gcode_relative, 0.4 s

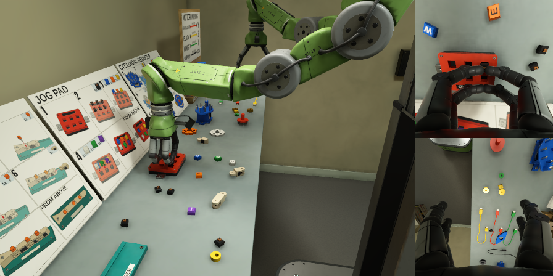R 376 -513 206, 0 0 -100, 99 12 0, 126, tips 18 -74 147, 18 74 147, -18 74 147, -18 -74 147. L 591 94 33, 0 0 -100, -1 100 0, 0, tips 18 9 131, 18 -8 131, -18 -6 130, -18 6 130. Base. Camera 313 840 445, 18 -90 -40, -98 -20 -1

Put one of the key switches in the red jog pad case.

T2 G91 G1 X-0.2 Y0.0 Z-4.1 A0.0 B0.0 C0.0 S0.1
